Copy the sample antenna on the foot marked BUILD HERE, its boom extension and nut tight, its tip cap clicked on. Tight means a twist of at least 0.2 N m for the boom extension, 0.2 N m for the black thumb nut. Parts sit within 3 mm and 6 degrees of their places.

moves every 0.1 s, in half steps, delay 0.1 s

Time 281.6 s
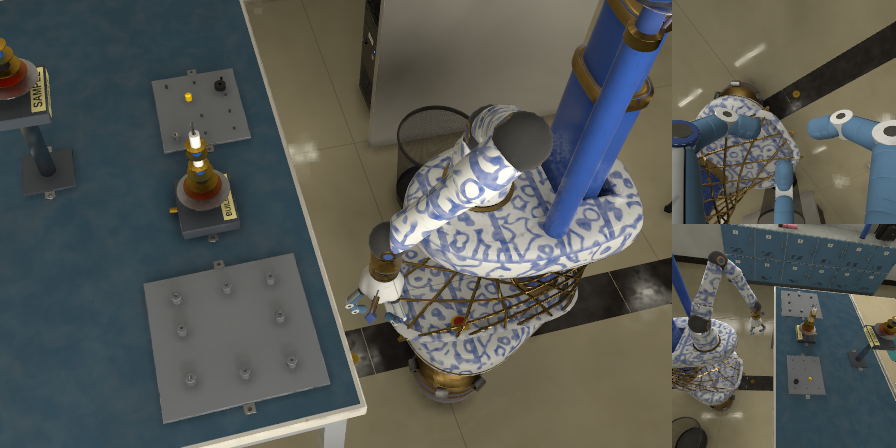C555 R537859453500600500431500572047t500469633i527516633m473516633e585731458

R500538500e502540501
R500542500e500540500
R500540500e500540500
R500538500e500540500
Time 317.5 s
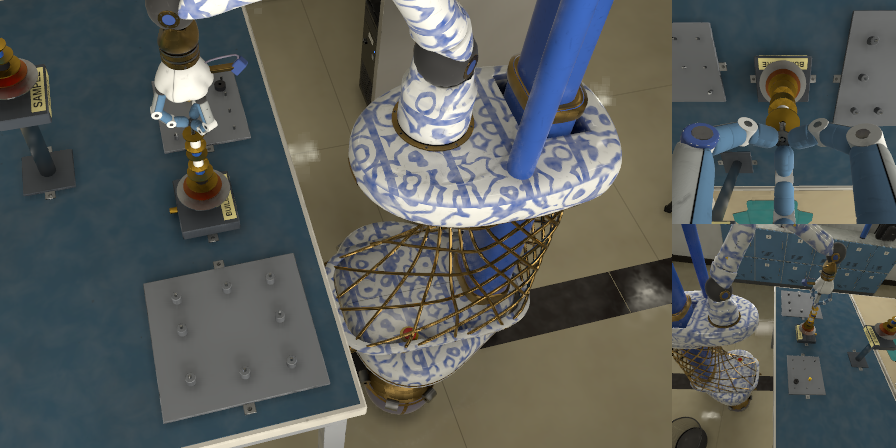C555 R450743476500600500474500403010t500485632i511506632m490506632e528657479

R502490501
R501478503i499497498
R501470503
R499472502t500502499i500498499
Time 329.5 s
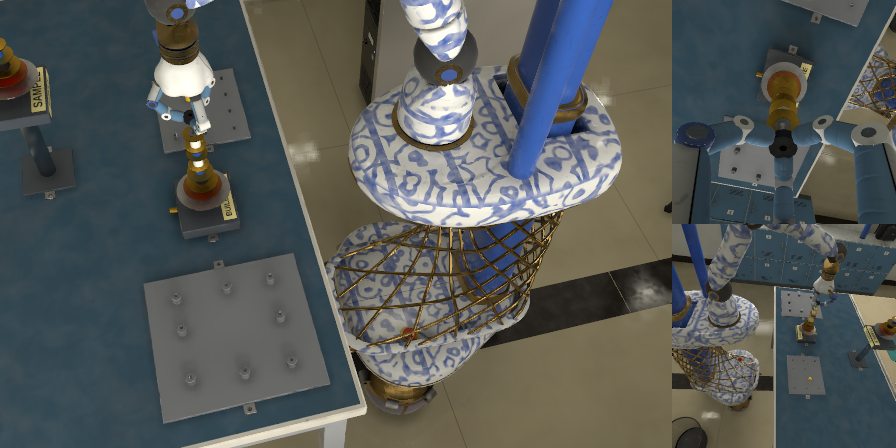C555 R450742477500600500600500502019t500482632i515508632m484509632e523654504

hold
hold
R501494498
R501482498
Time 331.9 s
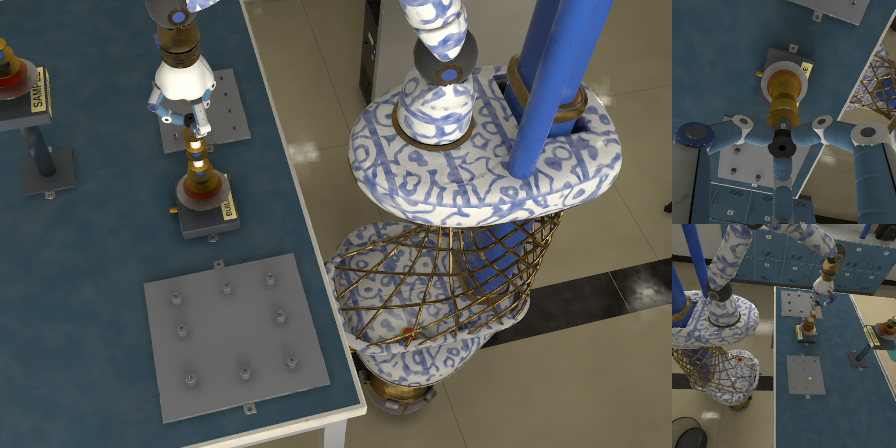C555 R450743476500600500600500502020t500481632i515508632m484508632e522654504

R500520500m506497497
R500516500
R500512500
R500508500500508500500
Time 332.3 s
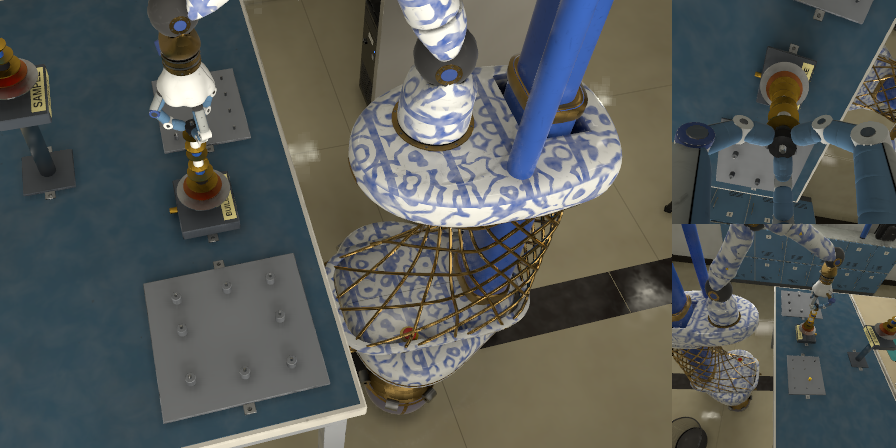C555 R450747476500600500600500502019t500482632i515507632m484508632e521655504

R500504500500546500500
R500502500500586500500i494497496m506496496
R500502500501606498500t500505498i493497496m507495496
R498502499501612498500t500505497i492496495m508495495
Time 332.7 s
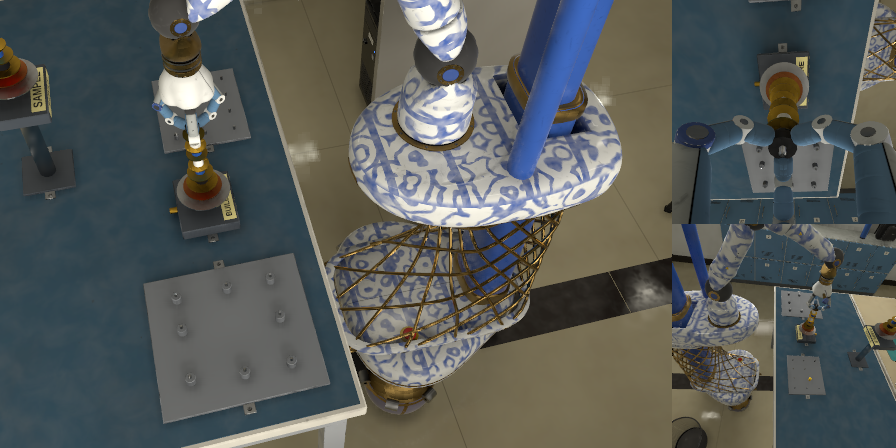C555 R451748476500600500592500460019t500482632i515507632m484508632e521655503

R498502499500612500500e505500478
R500502500500612500500
R500502500498612499500
R499502502498612499500
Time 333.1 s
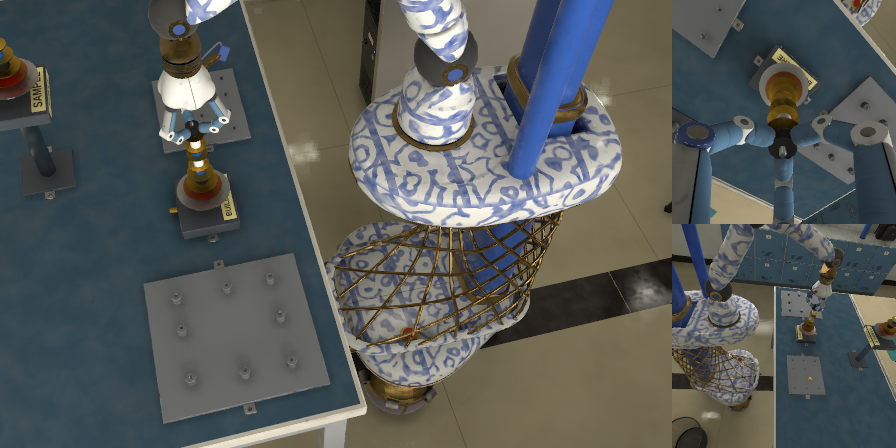C555 R451748476500600500532500405018t500482631i515507632m484508631e522655499

R499502502500612500500
R499502502500612500500
R499500502498612499500
R499502502498610499500
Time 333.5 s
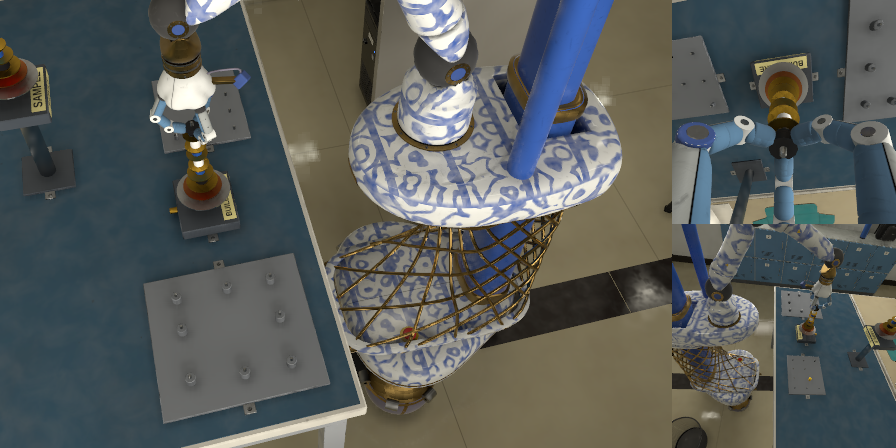C555 R450748476500600500451500413018t500483631i515507632m485509631e523655496

R499502502500610500500
R499500502501612498500
R501502503498612499500
R501502503498612499500i491497495m507494495
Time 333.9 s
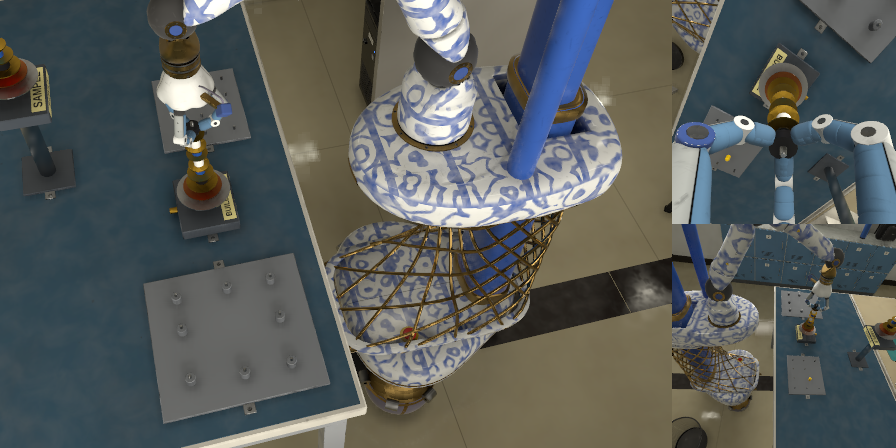C555 R450748476500600500406500467018t500483631i515507632m485509631e524655494

R501500503498610499500
R501502503500610500500
R501502503500612500500
R502500501500612500500
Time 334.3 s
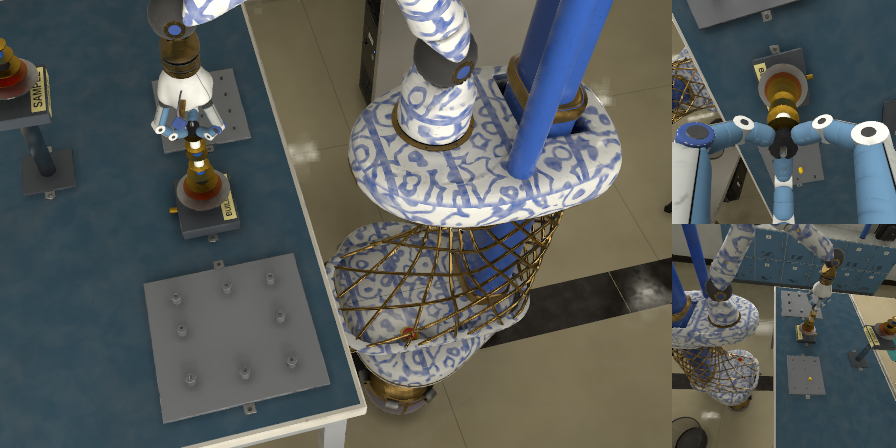C555 R450748476500600500417500556019t500482631i515507632m485508631e524655491

R502500501500612500500
R502502501498610499500e506504476
R502502501498610499500
R502500501500610500500
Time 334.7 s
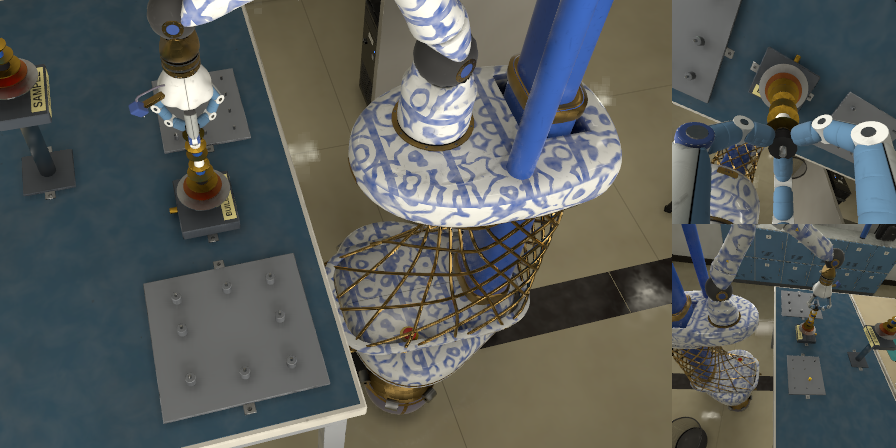C555 R450748476500600500486500599019t500482631i515507631m485508631e525656487

R503500499500610500500
R503500499500610500500
R501500498500610500500
R501500498500606500500t500504499i493498497m505496497
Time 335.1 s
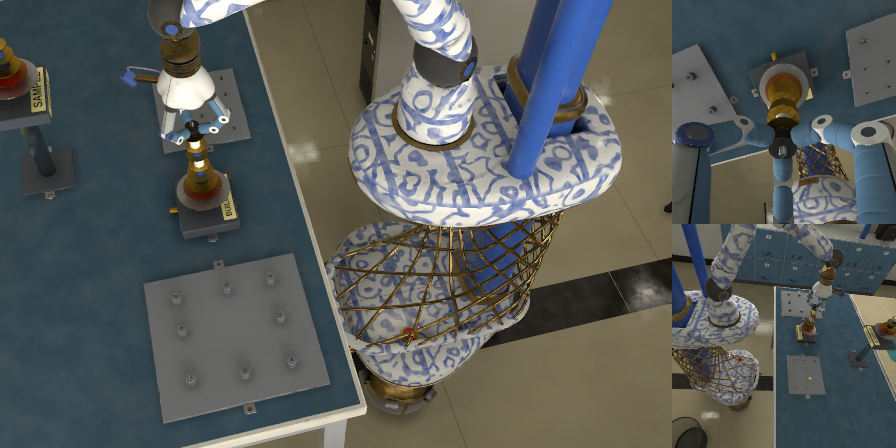C555 R450748477500600500564500577019t500482631i515507631m484508631e526657482

R501500498500580500500t500501499i498499499m502498499
R501500498500548500500t500499500i501500500m499500500
R500502500500524500500t500499500
Rt500498500i501501500m498501500
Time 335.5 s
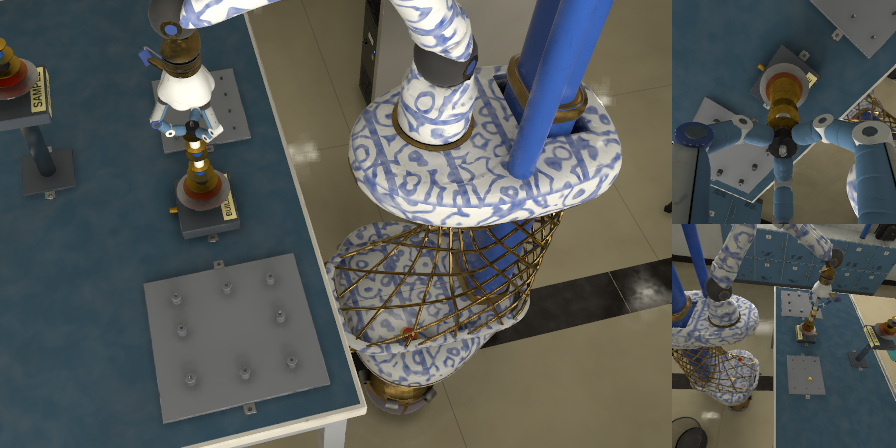C555 R450748477500600500594500535021t500481632i517507632m484509632e527658479

Rt500498500i501502500m498501500
Rt500497500i502502500m497501500
Rm498501500
R500498500500492500500i502501500
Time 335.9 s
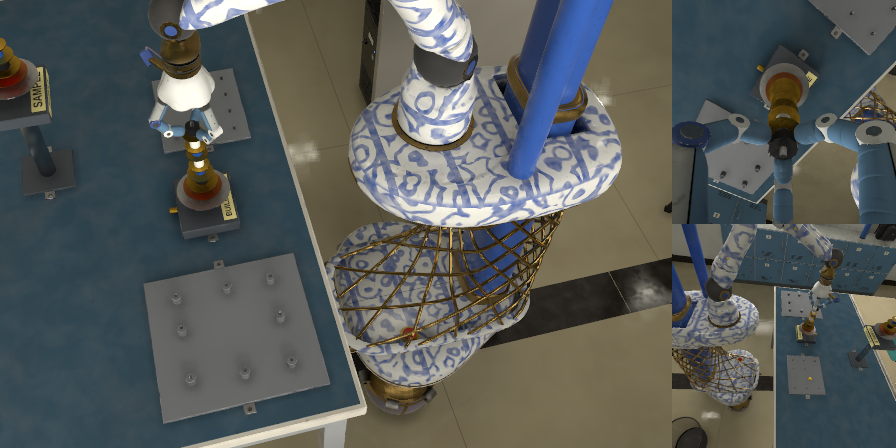C555 R450748477500600500594500533025t500479632i518509632m482510632e527658478

R500498500500454500500i502502500m499501500
R500500500500412500500
R500500500500392500500t500499501m499501501
R500500500500390500500i500501501
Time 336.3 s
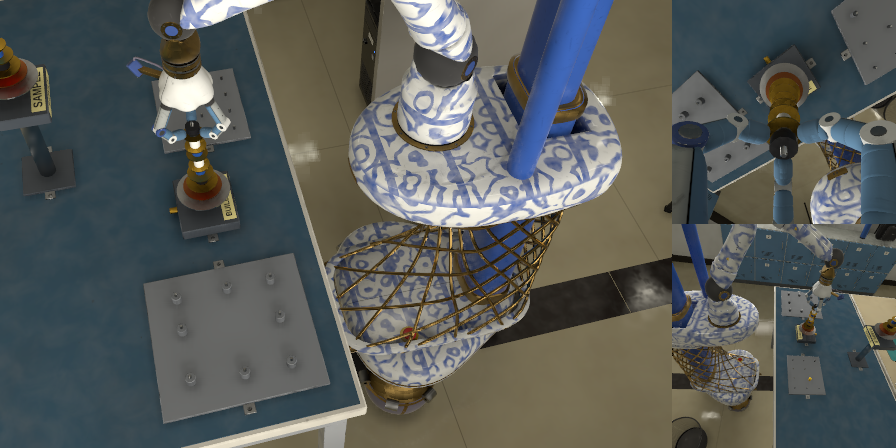C555 R450748476500600500571500571029t500477632i520511632m480511632e526657481

R500500500500390500500
R499500502500390500500
R499498502500390500500
R500498500500390500500
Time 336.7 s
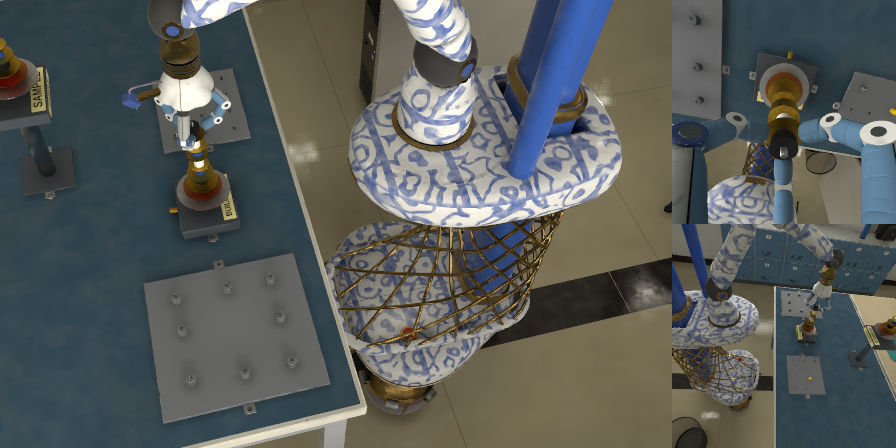C555 R450748477500600500494500600031t500476633i520511633m480511633e525656485

R500500500500390500500
R500500500500390500500
R502500501500390500500
R500500500500390500500
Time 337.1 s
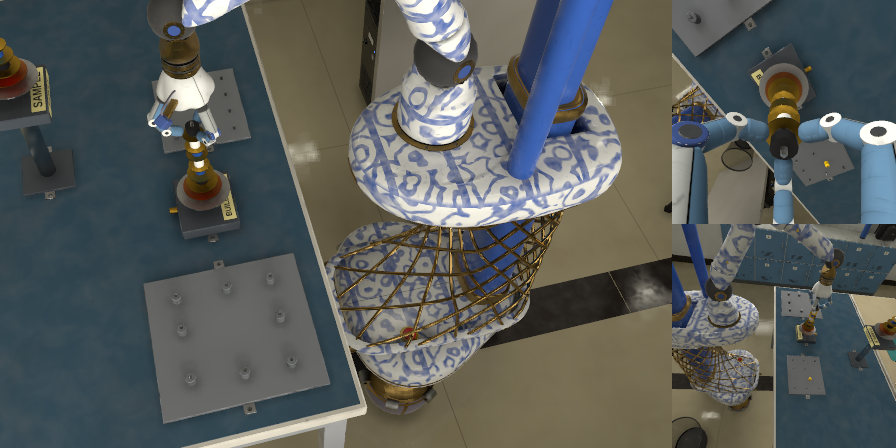C555 R450748476500600500429500571031t500476633i520511633m480511633e524655489

R499500502500390500500
R499500502500390500500
R500500500500388500500
R500500500500390500500
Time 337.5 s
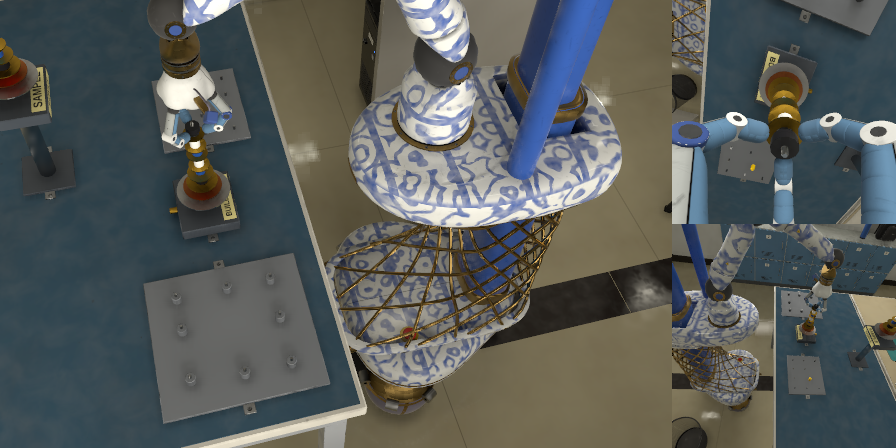C555 R450748477500600500401500484031t500476633i520511633m480511633e524655493

R500500500500390500500
R500500500500390500500
R500500500500390500500
R500500500500390500500
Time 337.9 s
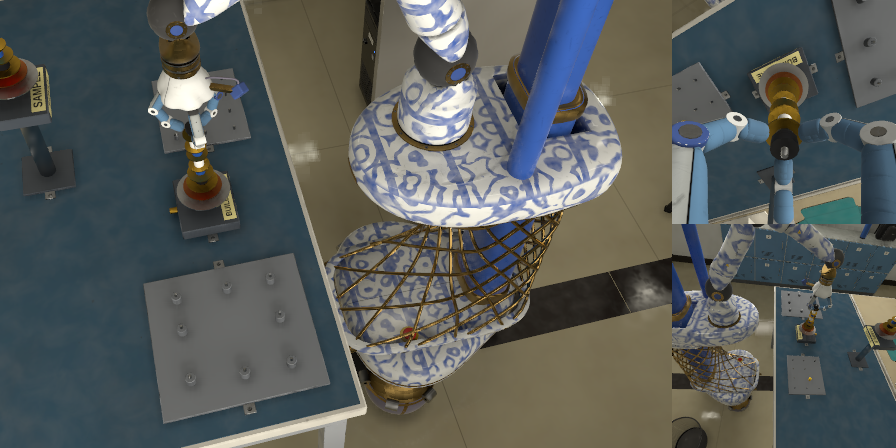C555 R450748476500600500446500416031t500476633i520511633m480511633e523655496

R501498503499390502500
R502498501499390502500e501500507
R500500500502390501500
R498500499502390501500
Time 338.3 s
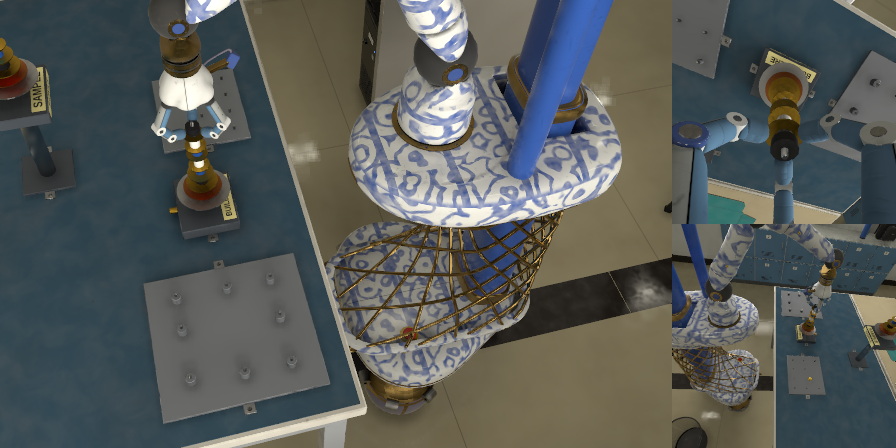C555 R450748477500600500526500403031t500476633i520511633m480511633e522655499

R499500502500390500500
R502500501500388500500
R500500500500388500500
R500500500500394500500t500503500i497499500m503499500
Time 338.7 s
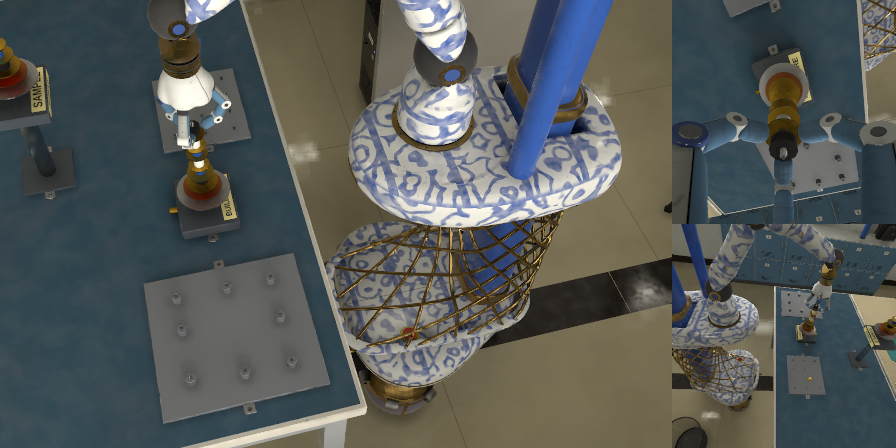C555 R450748477500600500584500446031t500476633i520511633m480511633e521655501

R500500500499420502500t500506500i495498500m505498500
R501498498499450502500i495497500
R500498500500476500500t500504500i495497500m504498500
Rt500498500i495497500m500500499
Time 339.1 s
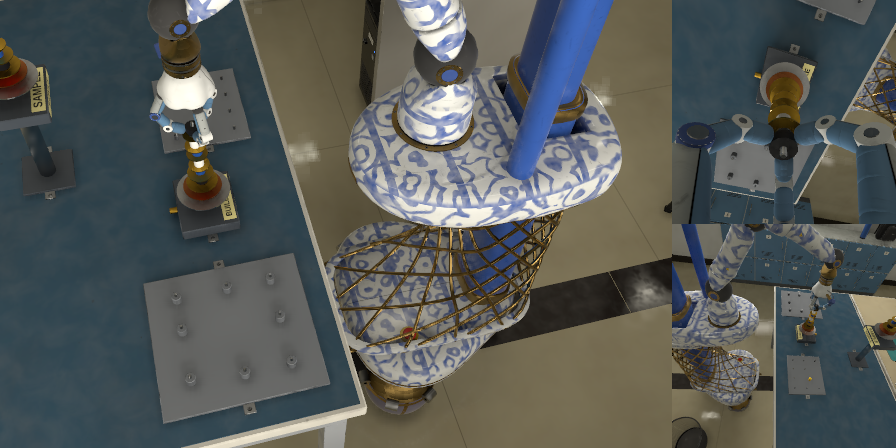C555 R450748476500600500600500503023t500481633i516510633m483510633e521655504

Rt500501498i498498498m503498498
Rt500504497i495497496m507496496
R498500499500508500500t500505497i495497495m508496496
R500500500500548500500m507497496
R500498500500588500500
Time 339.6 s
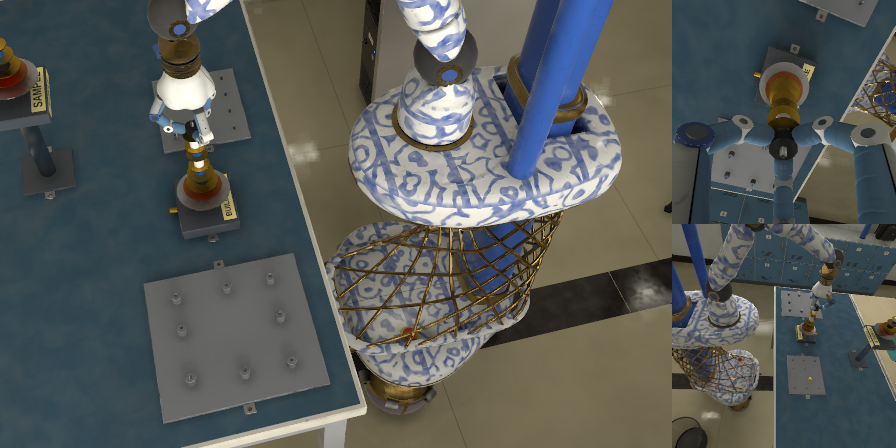C555 R450748476500600500600500506020t500481632i515509633m484509632e520655504

R500498500500606500500i494497496m506496496
R500498500500612500500i493496495m507495495
R500498500500612500500t500505497i491496494
R500498500500612500500m508495495
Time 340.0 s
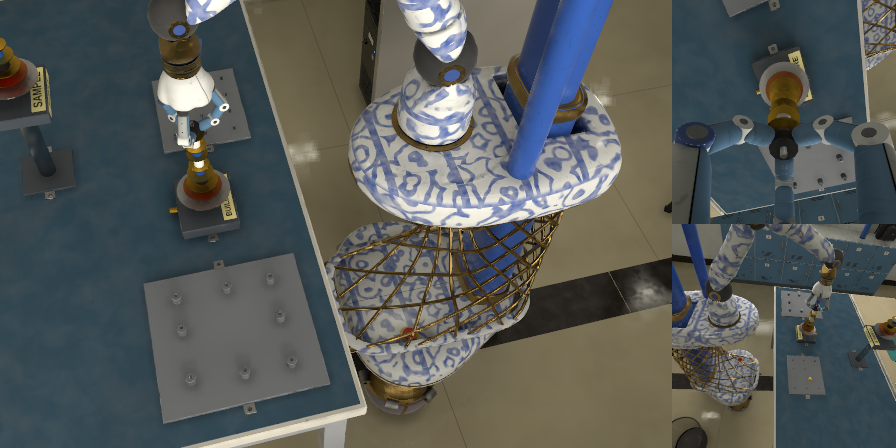C555 R450748476500600500577500436019t500482632i515508632m485509632e521655501

R499498502498610499500
R500498500498610499500
R500498500501610498500
R500498500501612498500
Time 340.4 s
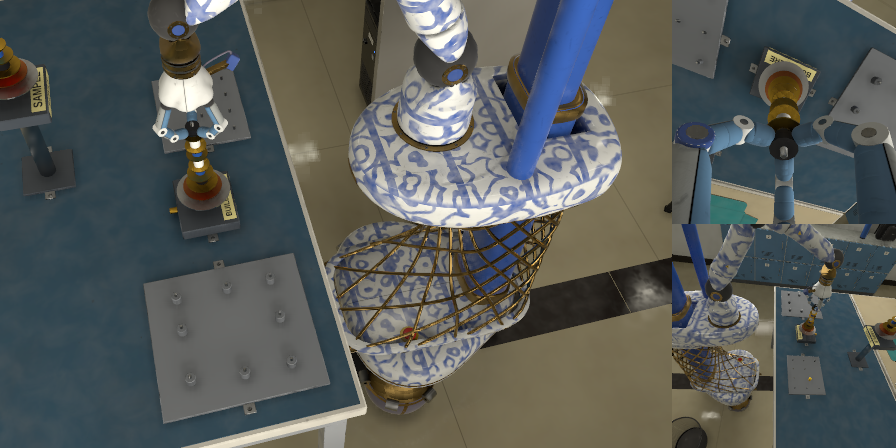C555 R450748476500600500514500401019t500482632i515508632m485509632e522655498

R500498500500610500500
R502498501500610500500
R500498500498610499500
R500498500498610499500
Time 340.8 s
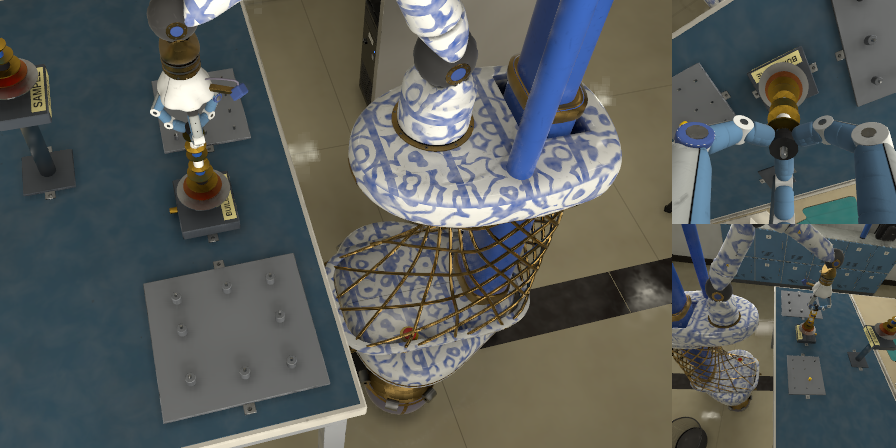C555 R450748476500600501428500430019t500482632i515508632m485509632e523655495

R502498501500612500500
R500498500500612500500e507500479
R500498500500610500500
R500498500500610500500
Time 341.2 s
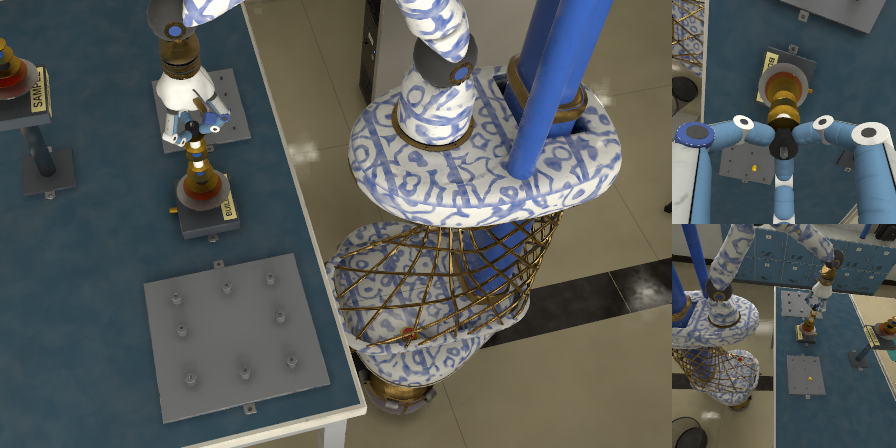C555 R450749476500600500400500507019t500482632i515508632m485509632e524655492

R500498500500610500500
R500498500500610500500
R500498500499612502500
R501498498500610500500
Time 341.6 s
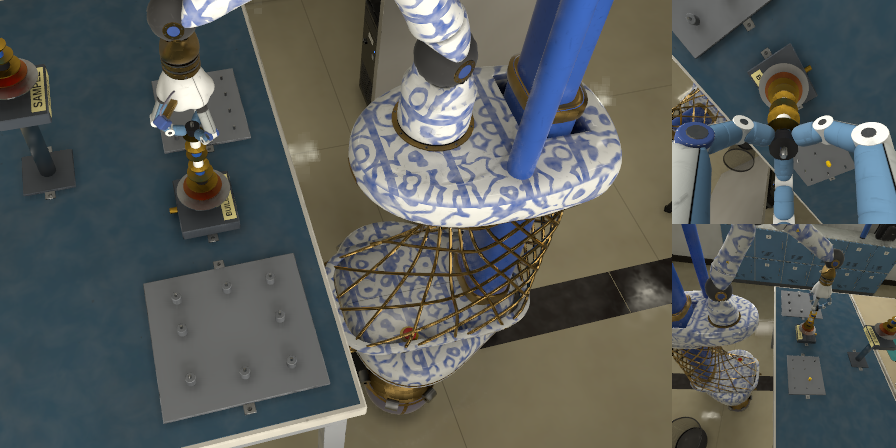C555 R450749476501600500438500579019t500482632i515508632m485509632e524656488

R501498498500610500500m507494495
R500498500500610500500
R500498500500612500500
R500498500500612500500
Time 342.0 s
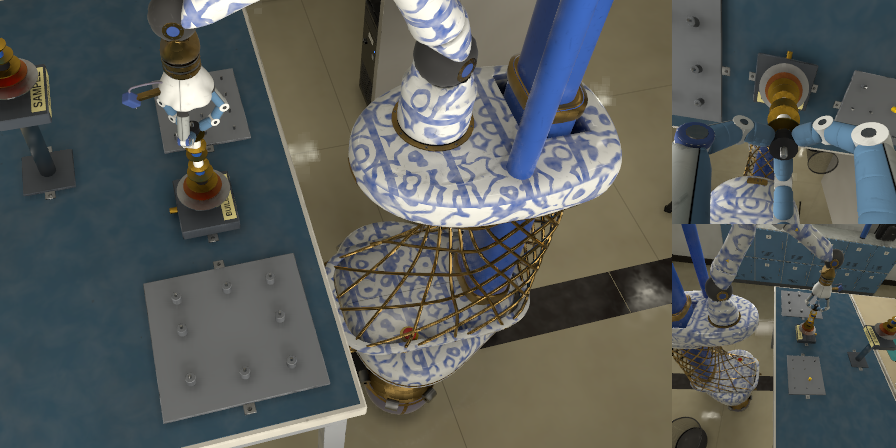C555 R450749476500600500517500599019t500482632i515508632m485508632e526656485

R500498500500610500500
R498498499500606500500t500503498i493496496m506496496
R498498499500580500500t500501500i498499499m502499499
R500498500500550500500t500499500i501500500m499500500
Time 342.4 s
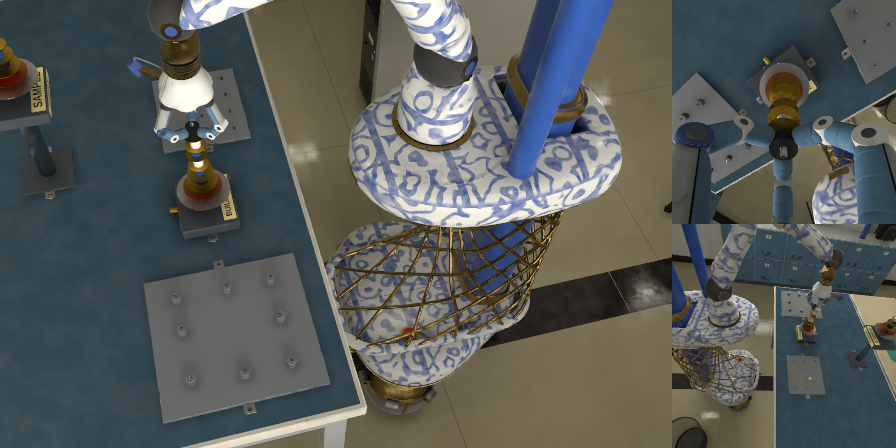C555 R450749476500600500584500554019t500482632i515508632m484508632e526658480

R500498500500524500500t500499500i501501500m499500500
Rt500498499i501501499m498500499
Rt500497499i501501499m498501499
R500500500t500496500i502502499m497502500
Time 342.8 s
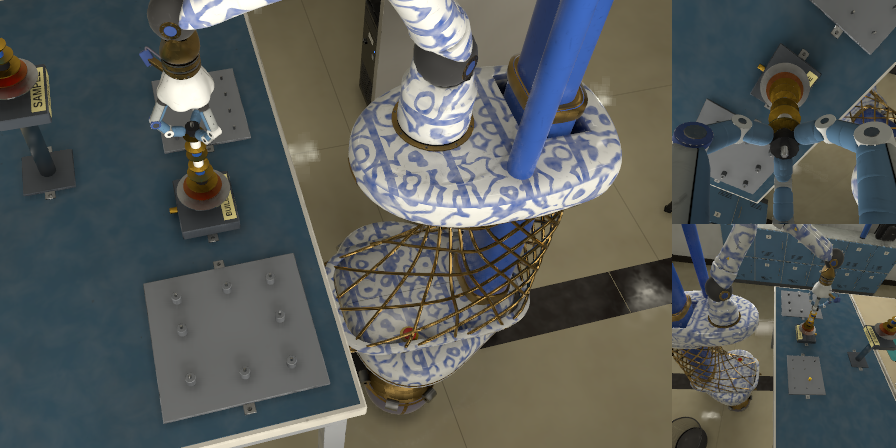C555 R450748476500600500594500533023t500480632i517509633m483509632e527658479

Rt500498500
R500500500500492500500i502501500
R500500500500454500500t500500501i502501501
R500500500500412500500
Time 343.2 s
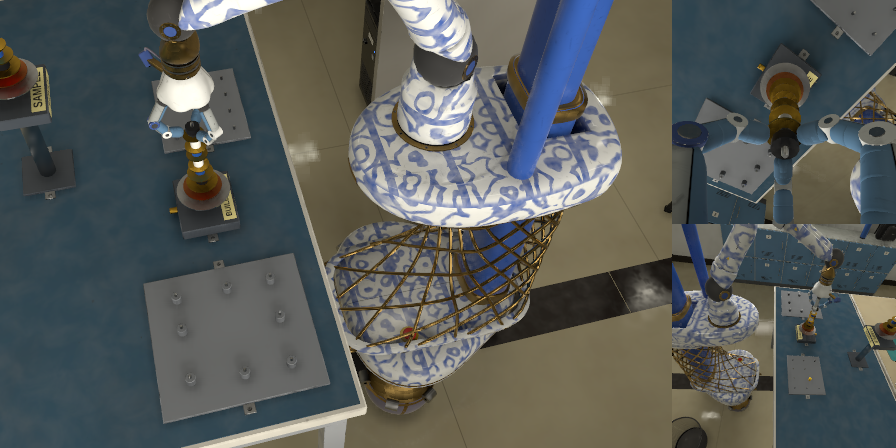C555 R450749476500600500593500536029t500477632i519511632m480510632e527658479

R500500500500392500500m500501501
R501498503500390500500
R502498501500390500500m500501500
R500500500499388502500
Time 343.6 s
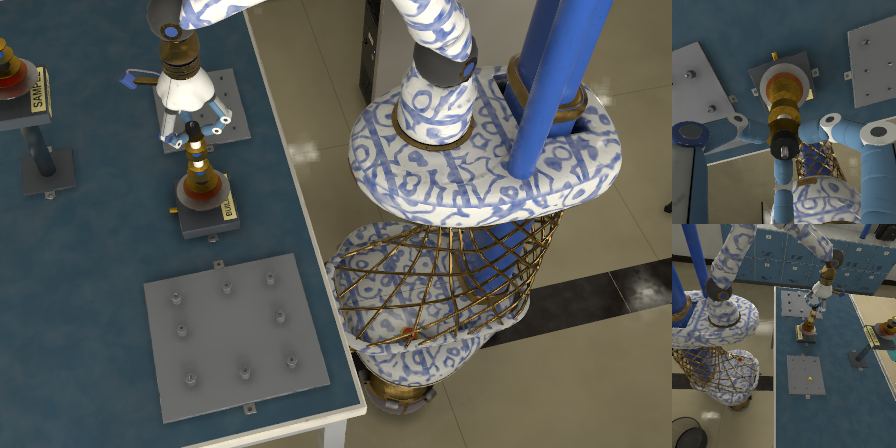C555 R450748476500600500545500589030t500477633i520512633m480511633e526657484

R500500500499388502500
R500500500502390501500
R500500500502392501500
R500498500500390500500t500499500
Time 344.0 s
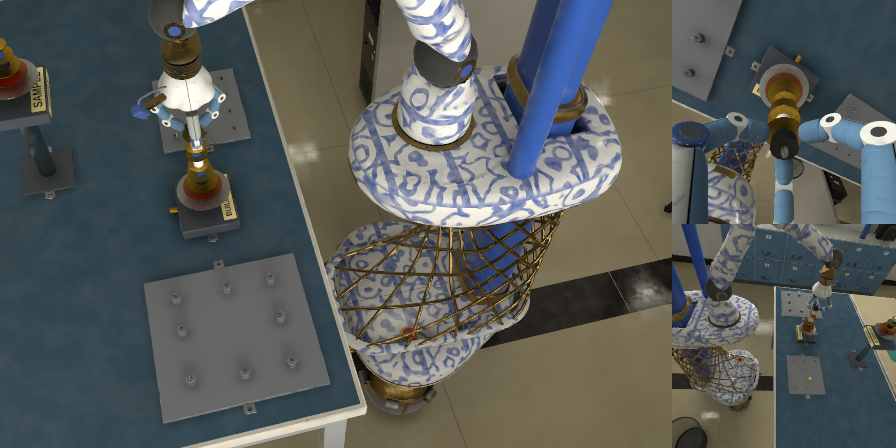C555 R450749476500600500464500593030t500477633i520512633m480512632e525656488

R499498502500390500500
R500500500500390500500
R500500500500390500500
R500500500500388500500
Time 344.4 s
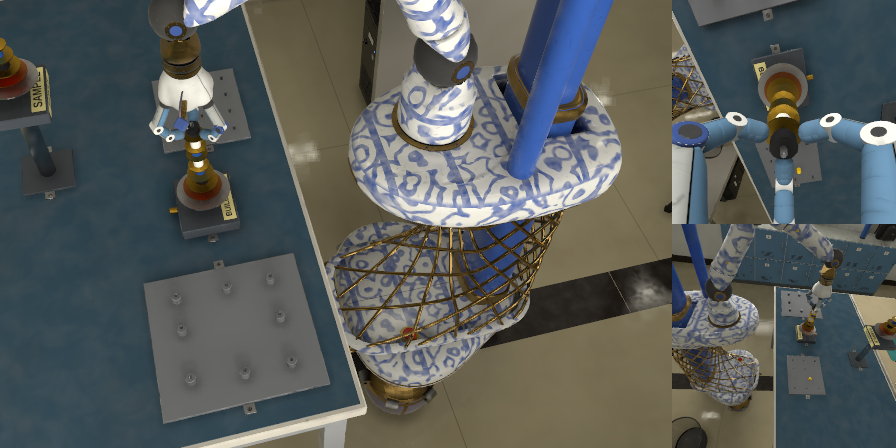C555 R450748476500600500411500545031t500476633i520512633m480512632e524655492

R500500500502388501500e498500506
R500500500502390501500
R500500500501390498500
R499500502501390498500
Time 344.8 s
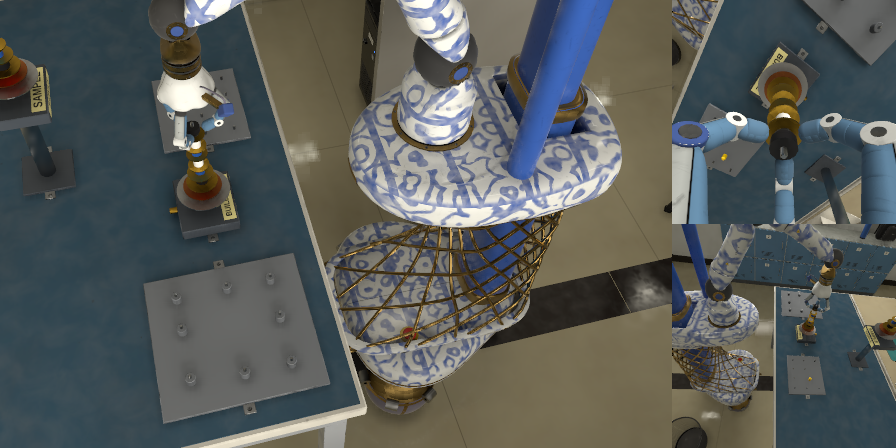C555 R450749476499600500411500454031t500476633i520512633m480512632e524655494

R500500500500390500500
R502498501500390500500
R500500500500390500500
R500500500499388502500
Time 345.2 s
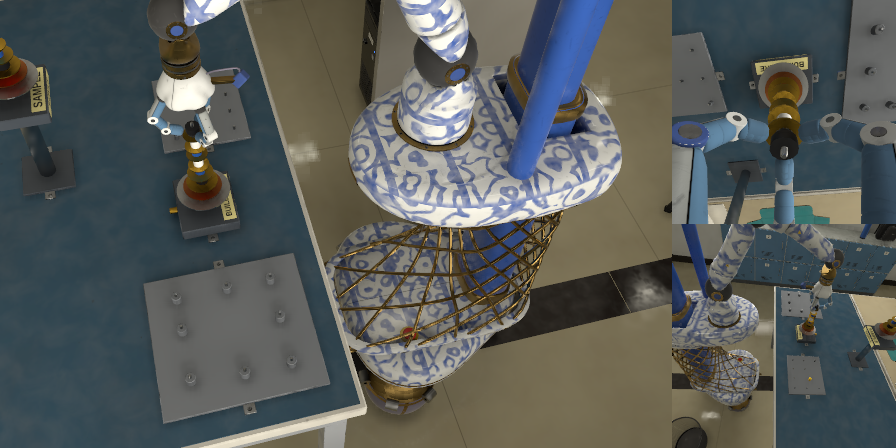C555 R450748476500600500474500403031t500476633i520512633m480512632e522655497

R500500500499390502500
R500498500502390501500
R500500500502390501500
R500500500500390500500
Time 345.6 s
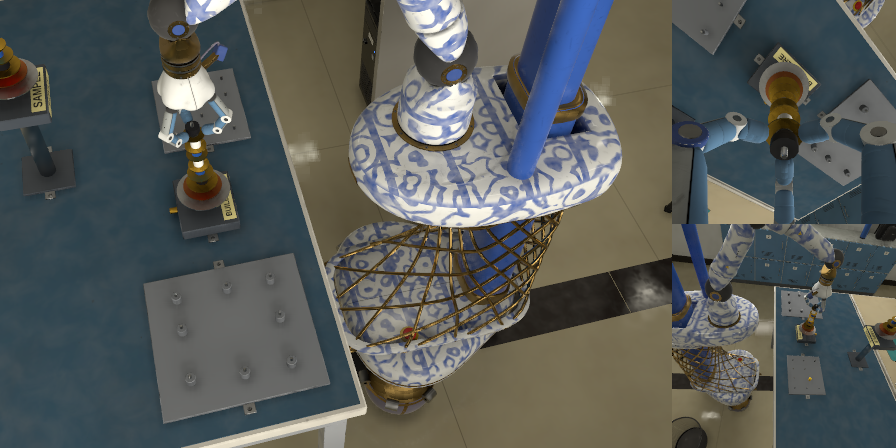C555 R450748476500600500555500416031t500476633i520512633m480512632e522655500

R502500501500390500500
R499500502500396500500t500503500i498499500m502498500
R500500500500420500500t500505500i496497500m504497500
R500500500500450500500t500505500i496497500
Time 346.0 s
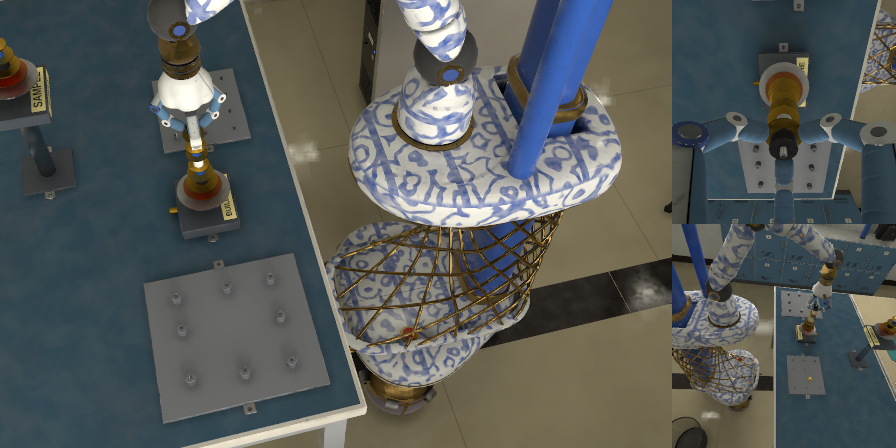C555 R450749476500600500598500483030t500477633i520512633m480511632e520655503

R500498500499476502500t500504500i495497500m504498500
R500498500t500504500i499500500m504498500
R500500500500500500500t500500499i498499499m502499499
R500500500t500502497i495497496m505497496
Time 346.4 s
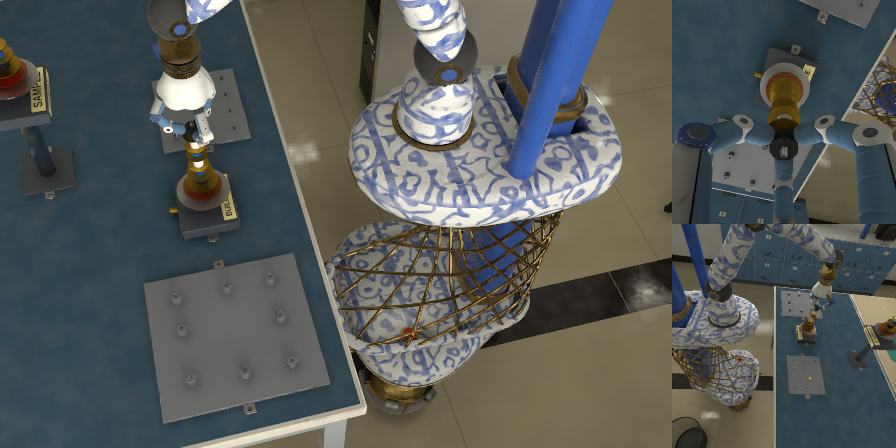C555 R450748476500600500600500506021t500482633i516509633m484509633e520655504

R500500500500508500500t500503497i493496495m506497495
R500500500500546500500
R500498500500588500500
R500498500500608500500
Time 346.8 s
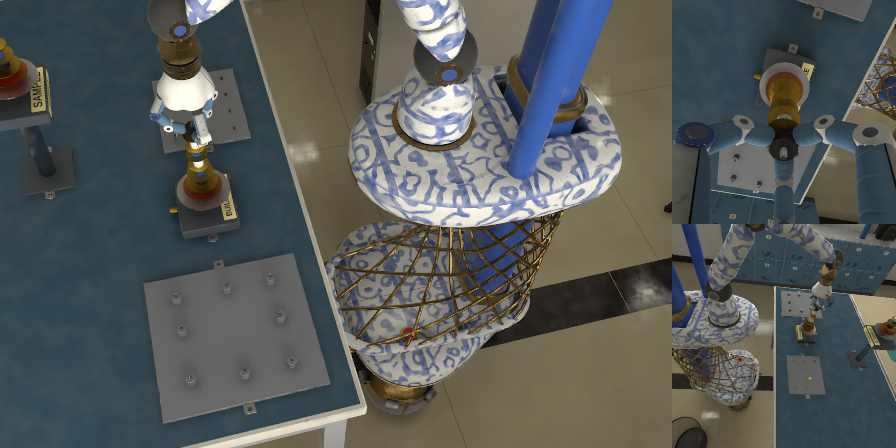C555 R450749476500600500600500492020t500482632i516508632m485509632e520655504

R500498500500610500500t500504498i492497496m506496496
R500498500500610500500t500504497i492496495m507495495
R500498500498612499500t500505497i491496495
R500498500498612499500
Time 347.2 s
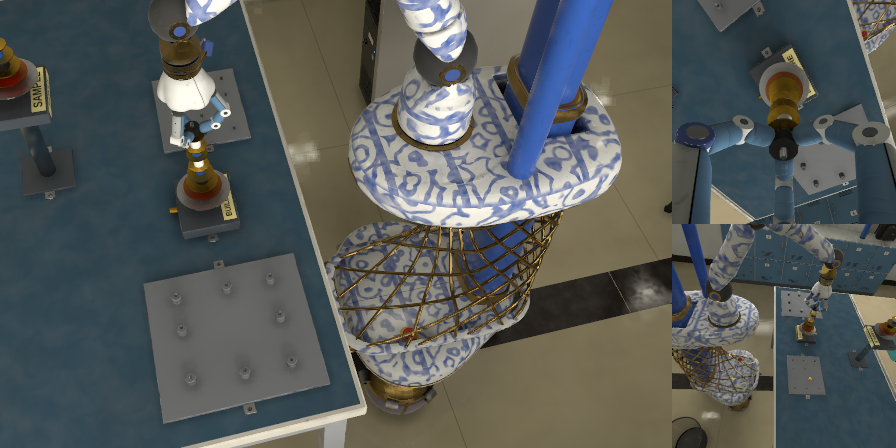C555 R450749476500600500562500422019t500482632i516508632m485509632e521655501

R499498502500610500500
R500498500501610498500m508495495
R500498500498612499500
R499498502500610500500
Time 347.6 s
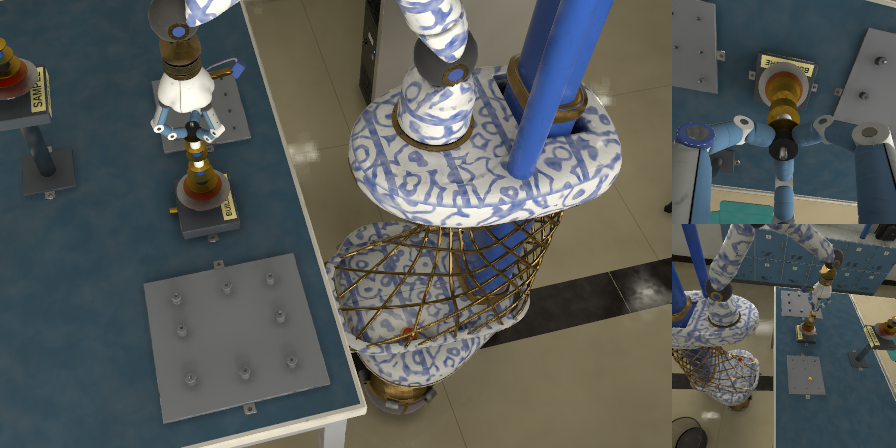C555 R450749476500600500483500401019t500482632i515508632m485509632e522655498

R499498502500610500500e505502478
R500498500498612499500
R500498500498610499500
R499498502500610500500
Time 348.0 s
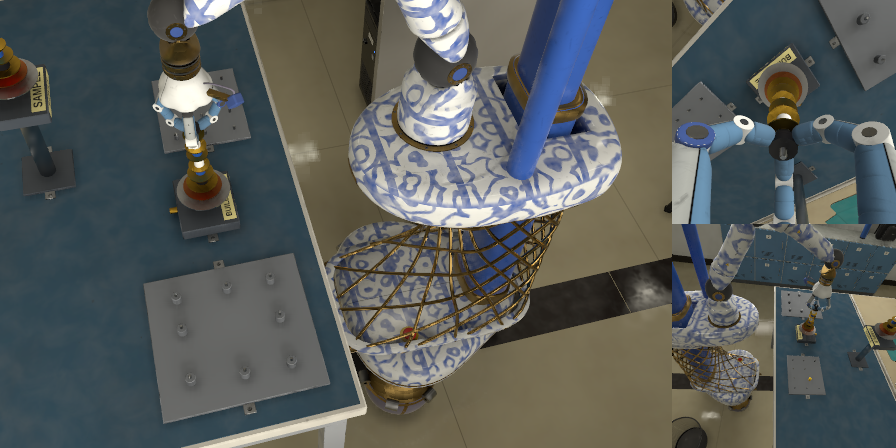C555 R450749476500600500415500447019t500482632i515508632m485509632e523655494

R502498501500610500500
R502498501500612500500
R500498500500610500500
R500498500498610499500
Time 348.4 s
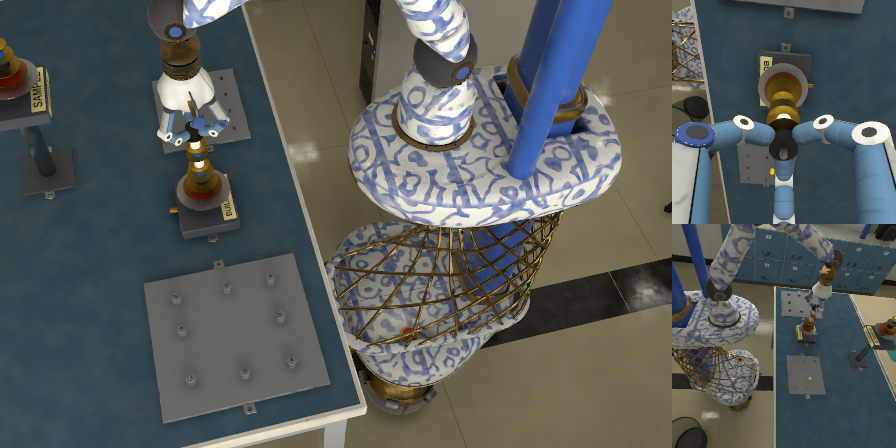C555 R450749476500600500404500528019t500482632i516508632m485509632e524655491

R500498500498610499500
R500498500500610500500
R500498500500612500500
R501498498500612500500
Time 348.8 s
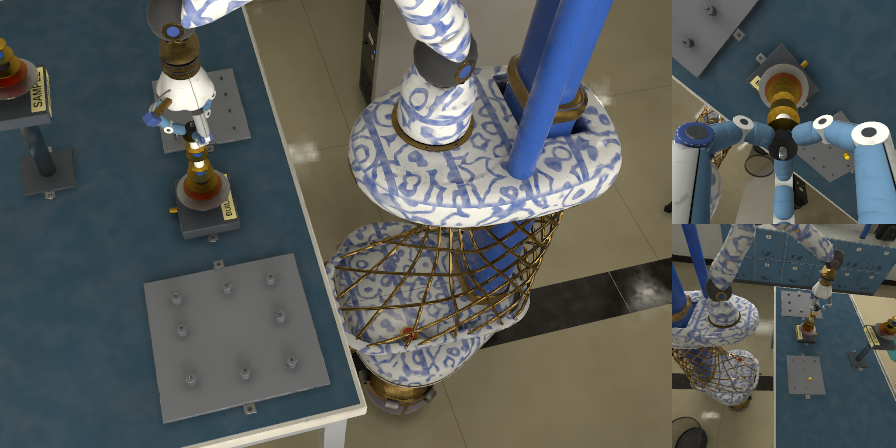C555 R450749476500600500447500585019t500482632i515508632m485508632e525656488

R501498498500610500500
R501498498500610500500t500504498m507494495
R500498500500610500500
R500498500500610500500
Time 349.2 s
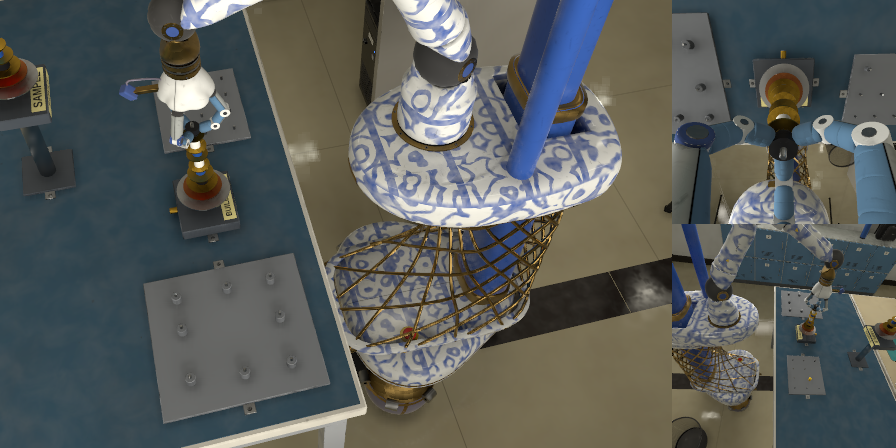C555 R450749476500600500537500593019t500482632i516508632m485509632e526657484

R501498498500606500500t500503498i493497496m506496496
R499498497500580500500t500501499i498499499m502499499e504506476
R499498497500550500500t500499500i501500500m500501500
R499498497500524500500t500499500i501501500m499500500
